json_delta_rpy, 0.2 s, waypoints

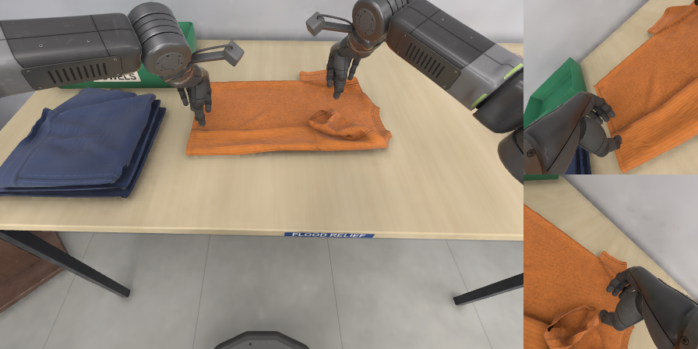R 706 -176 70, -8 0 -100, 100 2 -8, 36, tips 15 22 125, 21 72 125, 4 72 125, -13 72 122, -27 75 109. L 619 131 62, -9 0 -100, -100 -1 9, 35, tips 15 -22 124, 21 -72 125, 4 -72 125, -13 -72 122, -28 -74 109. Base. Head 0 43. Camera 165 0 445, 60 0 -80, 0 -100 0

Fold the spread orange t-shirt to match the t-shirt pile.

{"right": {"position": {"x": -4.8, "y": 1.0, "z": 0.6}, "grip": 0.36, "thumb": {"thumb_x": 0.2, "thumb_y": 0.3, "thumb_z": 0.0}, "index": {"index_x": -0.1, "index_y": -0.6, "index_z": 0.0}, "middle": {"middle_x": 0.0, "middle_y": 0.3, "middle_z": 0.0}, "ring": {"ring_x": 0.0, "ring_y": 0.3, "ring_z": 0.0}, "little": {"little_x": 0.1, "little_y": 0.0, "little_z": 0.5}}, "left": {"position": {"x": 0.1, "y": 1.0, "z": 1.7}, "rotation": {"roll": 0.0, "pitch": 0.1, "yaw": 0.0}, "grip": 0.36, "thumb": {"thumb_x": 0.2, "thumb_y": 0.5, "thumb_z": 0.1}, "index": {"index_x": -0.1, "index_y": 0.6, "index_z": 0.0}, "middle": {"middle_x": 0.0, "middle_y": 0.2, "middle_z": -0.1}, "ring": {"ring_x": 0.0, "ring_y": 0.1, "ring_z": 0.0}, "little": {"little_x": 0.1, "little_y": 1.0, "little_z": -0.1}}, "base": {"forward": 0.0, "left": 0.2, "turn_left": 0.0}}
